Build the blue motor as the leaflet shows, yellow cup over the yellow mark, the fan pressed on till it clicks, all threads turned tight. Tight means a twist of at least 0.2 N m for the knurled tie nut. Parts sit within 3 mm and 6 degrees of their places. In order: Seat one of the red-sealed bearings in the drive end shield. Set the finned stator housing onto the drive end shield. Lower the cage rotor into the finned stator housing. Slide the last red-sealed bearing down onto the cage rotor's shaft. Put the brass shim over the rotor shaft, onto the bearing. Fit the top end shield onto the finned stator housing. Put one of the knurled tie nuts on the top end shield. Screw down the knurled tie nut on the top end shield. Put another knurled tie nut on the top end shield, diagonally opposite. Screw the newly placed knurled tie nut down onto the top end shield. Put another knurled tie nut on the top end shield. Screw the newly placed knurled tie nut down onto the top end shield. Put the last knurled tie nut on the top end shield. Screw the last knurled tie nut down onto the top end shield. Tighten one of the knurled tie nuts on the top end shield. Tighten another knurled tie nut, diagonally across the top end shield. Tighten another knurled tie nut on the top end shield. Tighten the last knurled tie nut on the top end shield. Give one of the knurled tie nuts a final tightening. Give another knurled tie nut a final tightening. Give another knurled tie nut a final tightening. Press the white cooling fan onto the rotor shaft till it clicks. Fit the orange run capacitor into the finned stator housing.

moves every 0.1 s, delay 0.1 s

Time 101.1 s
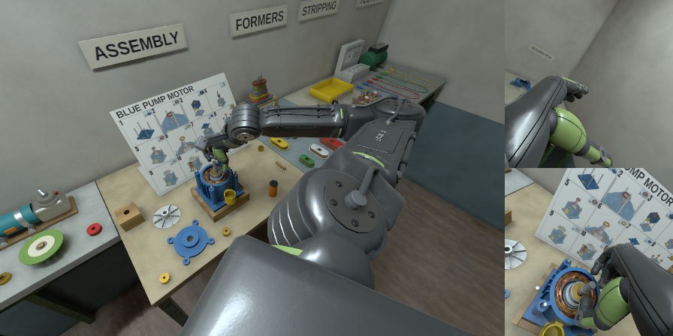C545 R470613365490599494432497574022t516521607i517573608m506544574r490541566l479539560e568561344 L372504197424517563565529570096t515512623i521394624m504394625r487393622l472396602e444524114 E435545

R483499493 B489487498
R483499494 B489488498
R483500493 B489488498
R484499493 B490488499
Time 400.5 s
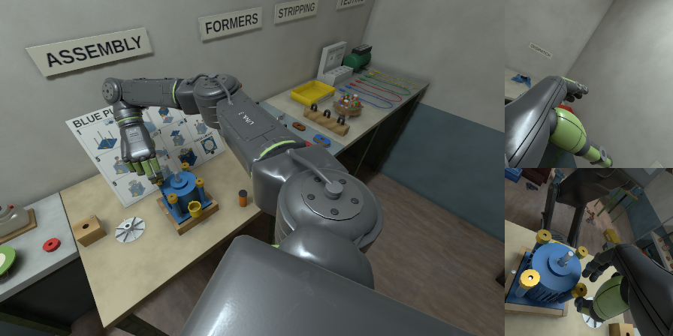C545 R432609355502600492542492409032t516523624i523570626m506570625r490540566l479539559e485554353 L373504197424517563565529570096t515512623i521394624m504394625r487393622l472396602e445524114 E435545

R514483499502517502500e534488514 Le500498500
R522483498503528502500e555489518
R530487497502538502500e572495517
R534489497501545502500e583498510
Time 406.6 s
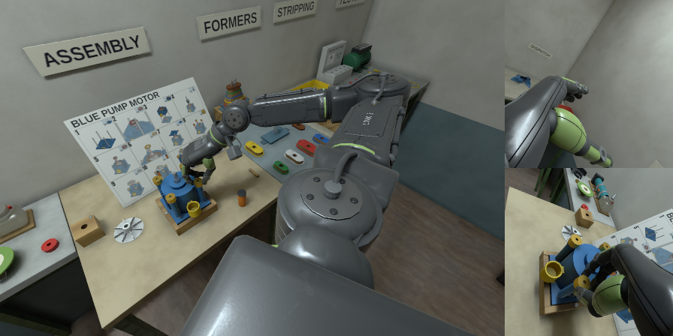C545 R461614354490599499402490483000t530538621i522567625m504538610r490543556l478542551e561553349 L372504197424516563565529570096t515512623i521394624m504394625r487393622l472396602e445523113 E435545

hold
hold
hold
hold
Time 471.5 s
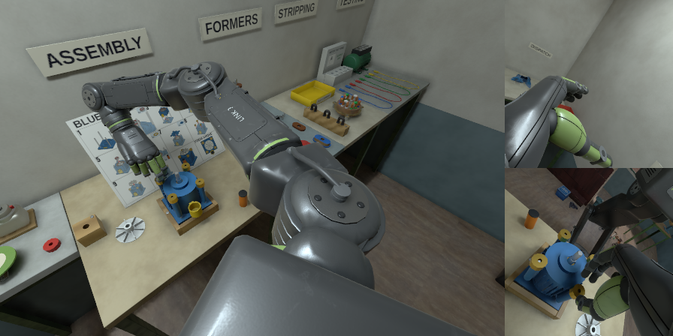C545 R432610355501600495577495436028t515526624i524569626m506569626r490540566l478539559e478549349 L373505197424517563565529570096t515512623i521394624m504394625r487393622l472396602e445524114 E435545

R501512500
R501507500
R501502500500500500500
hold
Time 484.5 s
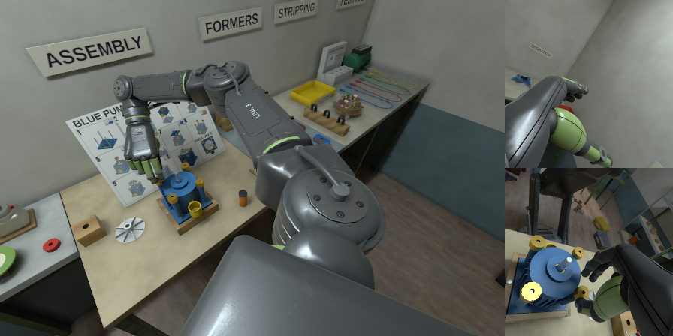C545 R433609355501600492527492404032t515523624i524570625m506570626r490540566l478539560e489550355 L373504197424517563565529570096t515512623i521394624m504394625r487393622l472396602e445524114 E435545

R500495499502490502500t501509498i499497499m500495498r500500499l501501499
R498494499502479503500t500501500i500498501m500499500r501500500l501500500
R497495498502470503500t501513497i499495499m500494498r500500499l500500499
R496500498501467500500t500497501i500500501m500502501r500500501l500500501e474498486
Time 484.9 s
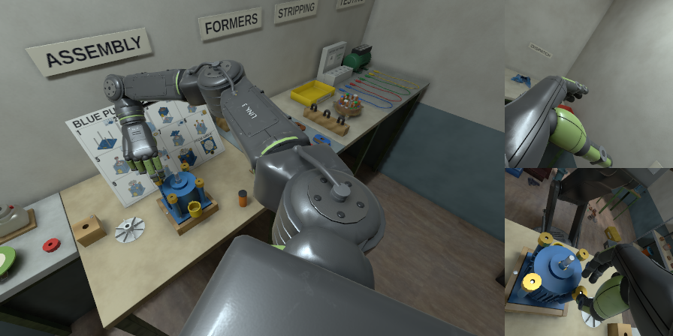C545 R432608355499600494548495412026t515527623i523569625m506568625r490540566l479539559e487549354 L373504197424517563565529570096t515512623i521394624m504394625r487393622l472396602e445524114 E435545

R497506499499469498500e472500484
R498511499499479498500
R500514499499489498500
R501512500
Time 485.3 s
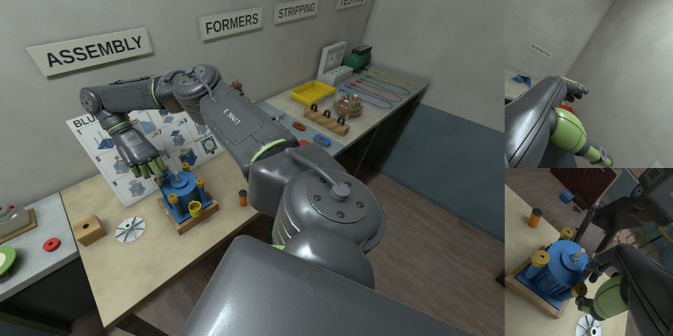C545 R431611354503600494577494437028t515526624i523569626m506569625r490540566l479539560e477549349 L373504197424517563565529570096t515512623i521394624m504394625r487393622l472396602e446524114 E435545

R501508500500499500500
R501503500
hold
hold
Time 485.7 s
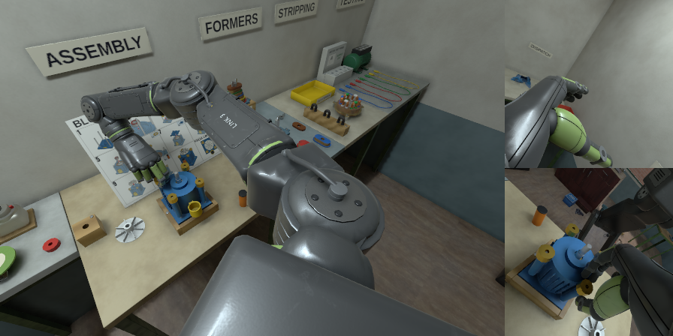C545 R431615354503600494578494438029t515525624i523569626m506569625r490540566l479539560e475552348 L373504197424517563565529570096t515512623i521394624m504394625r487393622l472396602e445524114 E435545

Rt500505500i500494500m500495500
hold
Ri500494500m500495500
Rt500504500i500496500m500495500
Rt500501500i500498500m500499500
Rt501512496i499493497m500494497r500500498l500500498
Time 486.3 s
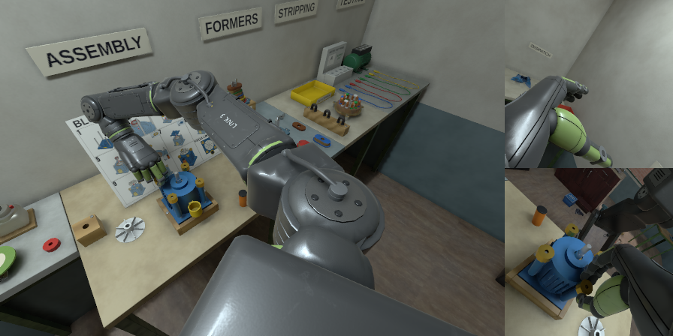C545 R431615354503600494578494438019t515529625i524564626m506564626r490540566l479539560e475552348 L373504197424517563565529570096t515512623i521394624m504394625r487393622l472396602e445524114 E435545

Rt502525491i498487495m499489495r500500497
Rt504532485i498483493m499485492l501500497
Rt504531487m499485493r500500497l501501497
Ri497483494m499484493r500500497
Rr500500497l501500498
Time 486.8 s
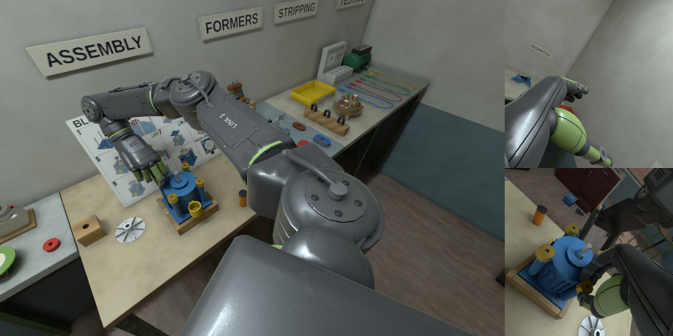C545 R431615354503600494578494438015t515532624i525562625m506563625r490540563l479540556e475552348 L373504197424517563565529570096t515512623i521394624m504394625r487393622l472396602e446524114 E435545

Rt504530487m500485493r500500497l500500498
hold
Rr500501497l500500498
R501499500500501500500
R502499500500508500500t504531486r500501498l500501498
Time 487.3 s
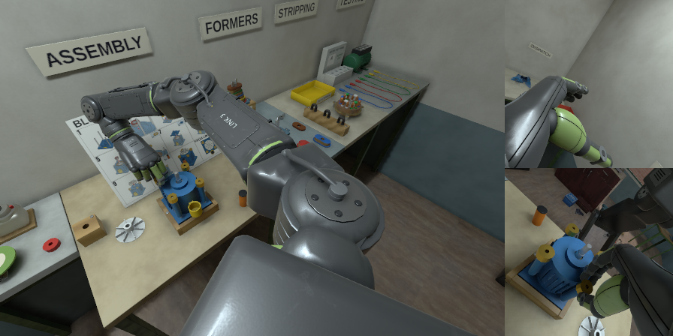C545 R431615354503600494578494438016t515532624i524562625m506563625r490541559l479540553e475552348 L373504197424517563565529570096t515512623i521394624m504394625r487393622l472396602e445524114 E435545

R502499500500516500500
R502499500499520500500r500501498
R502499500500518500500
R502499499500512500500t509531487m499484493r499501499l500501499
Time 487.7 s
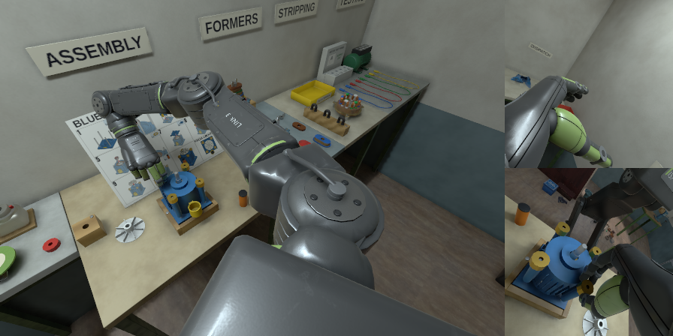C545 R431615355502600493560493420015t510532623i524561625m507564625r490542557l478541552e479553350 L373504197424517563565529570096t515512623i521394624m504394625r487393622l472396602e445524113 E435545

hold
Rt513531486m498483492r499501499
hold
Rt514537482i497483493m498480490r500501500
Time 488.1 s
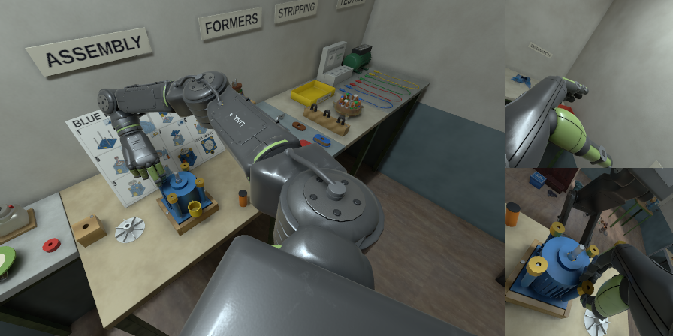C545 R431615355502600493557493418015t510532623i524560625m507564625r490542556l478542551e480553350 L373504197424517563565529570096t515512623i521394624m504394625r487393622l472396602e445524113 E435545

R501499499500504500500t515543476i496479491m499476488
R501499499500509500500t514544474i496478490m499476487
R501499499500511501500t508545474i496477490m499473486
R498498499500511502500t497526483i499480490m501477488
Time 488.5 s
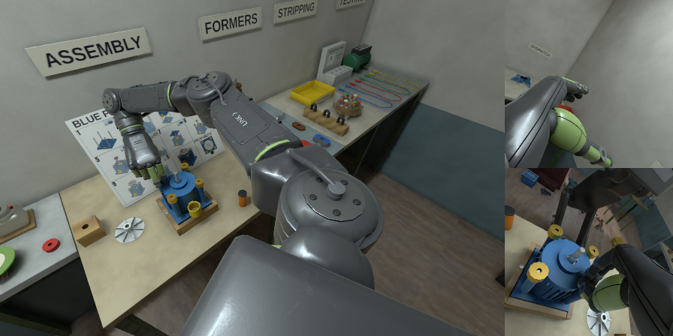C545 R432615354502600492550492414000t526552616i520556624m505560624r490543556l478542551e481553351 L373504197424516563565529570096t515512623i521394624m504394625r487393622l472396602e445524114 E435545

R497498503500507501500t496523485i498479490m500479489
Rt496524484i495478490m499479489
hold
R497498504501501501500t496524483i496475488m500478488
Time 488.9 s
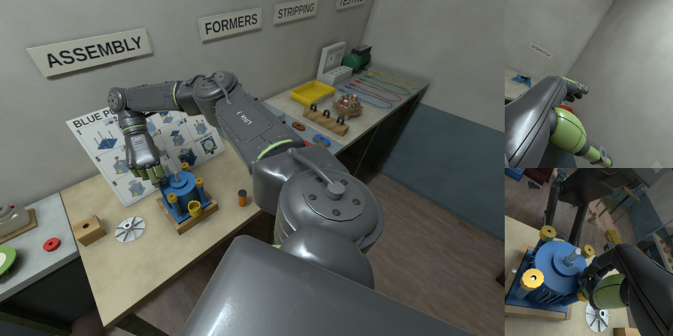C545 R432615354501600491543492410000t526553617i523558625m506557624r490543556l478542551e483554353 L372504197424516563565529570096t515512623i521394624m504394625r487393622l472396602e445523114 E435545

Rt496524484
Ri496473487
Rt498522485
R499498507t495511493i498481492m500488493r500499502l500499501e498495499
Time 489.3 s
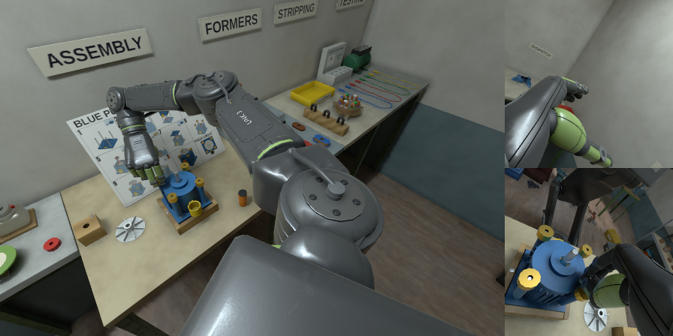C545 R432614354501600492543492410000t525555617i523559626m505554624r490543556l478542551e484553354 L372504197424516563565529570096t515512623i521394624m504394625r487393622l472396602e445524115 E435545

R500495507t491488504i500498498m501504499r500496504l501499502
R501491507t490471507i501509499m501514501r500498508l501498507
R502489506500500500500t490470507i501511500m502516501r500499507l501499505
R502489503t495475505m502514502r500500505l500499503
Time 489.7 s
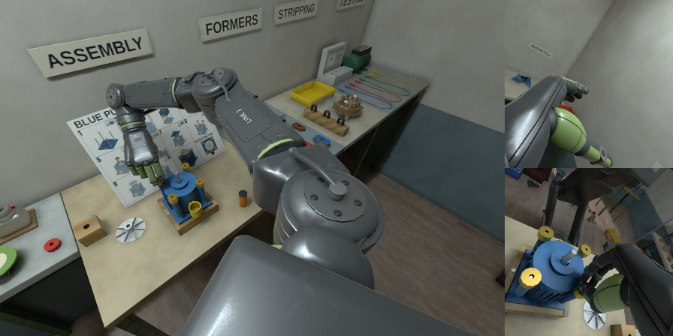C545 R432612355501600492543492410008t518540621i523563625m505563624r490540562l479540555e484552353 L372505197425517563565529570096t515512623i521394624m504394625r487393622l472396602e445524114 E435545

R502492500m501506501l500500502
R502495499t499497500m501500500r500500502
Rm500498500
Rt500501500l500500501
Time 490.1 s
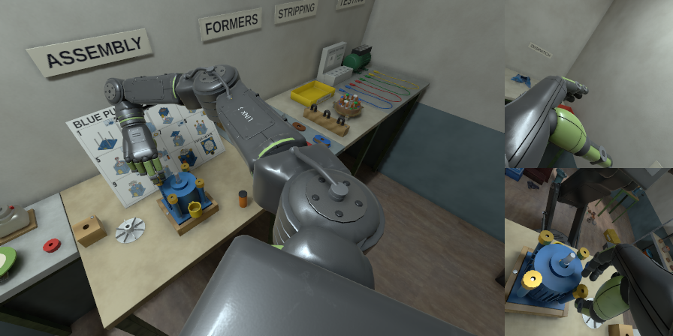C545 R432610355501600492543492410033t515523624i524570625m507571625r490540566l478540558e484551353 L373505197424516563565529570096t515512623i521394624m504394625r487393622l472396602e445524114 E435545

hold
hold
R501497499500496501500t501504499i500498499m500498499r500500499
R500495498501492502500t501513497i499493498m500493498r500500498l501500499
R499498498502488501500t501506499i500497499m500497499r500500499l501500500
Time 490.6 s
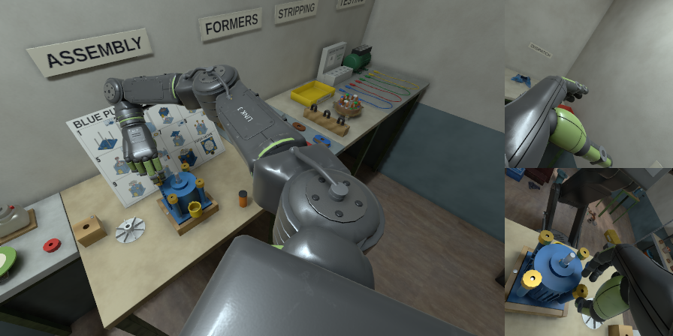C545 R432610355500600492545492411031t515524624i524570625m506570625r490540566l478540559e484551353 L373505197424517563565529570096t515512623i521394624m504394625r487393622l472396602e445524113 E435545

R498504498501484500500t501513497i499493499m500493498r500500498l501500498
R499511498500487499500t499493502i500504501m500503501r500500501l500500501
R499514499499493499500
R501511500499497499500
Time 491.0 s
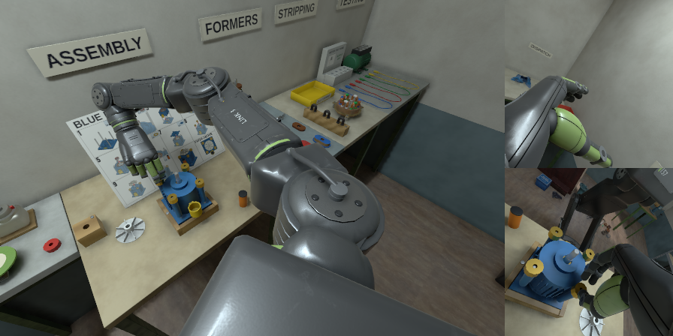C545 R431612354501600493562494421014t516535622i523564624m506564624r490540565l479540558e480551351 L373505197424517563565529570096t515512623i521394624m504394625r487393622l472396602e445524114 E435545

R501507500
hold
hold
hold
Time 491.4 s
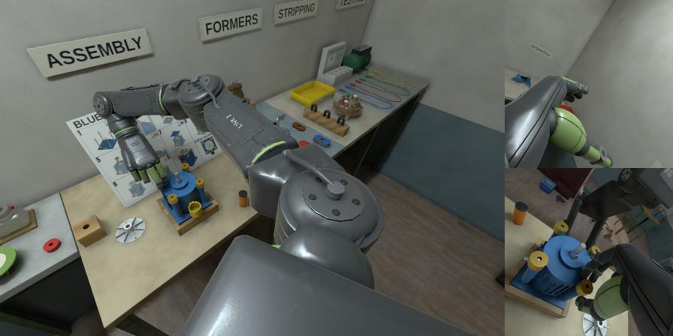C545 R431615354502600493564493423029t515525624i523569625m506569625r490540566l479540559e478554349 L373505197424517563565529570096t515512623i521394624m504394625r487393622l472396602e445524114 E435545

Rt500506500i500497500m500496500
hold
Rt500506500i500497500m500496500
Rt501500500i500496500m500496500
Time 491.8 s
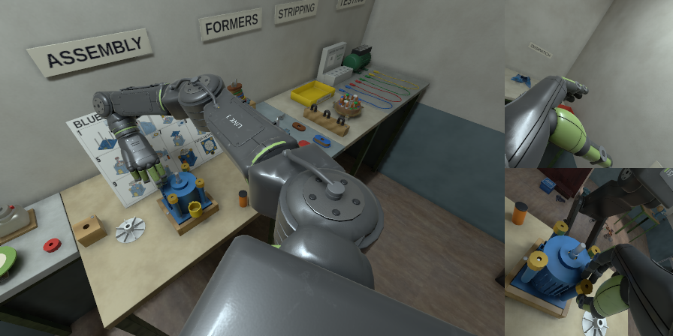C545 R431615354502600493564493423022t515529625i523566625m506565625r490540566l479540559e478554349 L373505197424517563565529570096t515512623i521394624m504394625r487393622l472396602e445524114 E435545

Rm500495500
Ri500496500m500501500
Rt501514496i500497499m500496498r500500499l500500499
Rt502527491i499491497m499490495r500500497l500500498
Rt503531488i498489496m499487494l501500497
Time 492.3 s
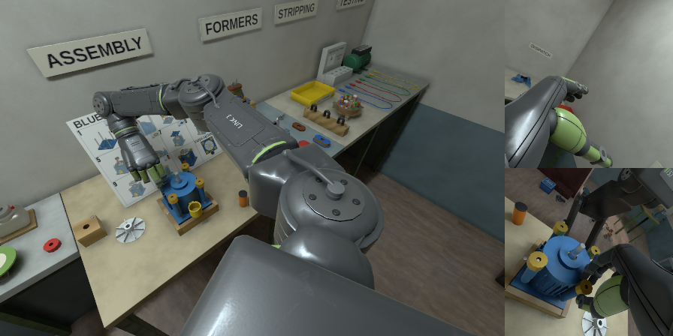C545 R431615354502600493563493423020t515529624i524564625m507564625r490540566l478540559e478554350 L373505197424516563565529570096t515512623i521394624m504394625r487393622l472396602e445524114 E435545

Rt502523492i498490497m499489496r500500497
Rr500500497l501501498
Rt503523492i499489497l501500498
R502499499t503524491i499489496r500500497l500500498
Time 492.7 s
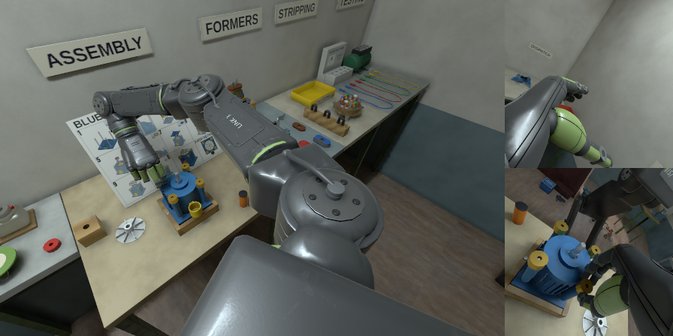C545 R431615354502600493564493423017t514532624i523564625m506563625r490540562l479540556e478554349 L373505197424517563565529570096t515512623i521394624m504394625r487393622l472396602e445524113 E435545

Rt503527489i498487496m500488495l500500498
R502499499500501500500t504530487i498486495m500487494r500501497l500500498
R502499500500509500500t504532486i498485495m500486494r500501497l500501498
R502499500500518500500l500501498e510498506
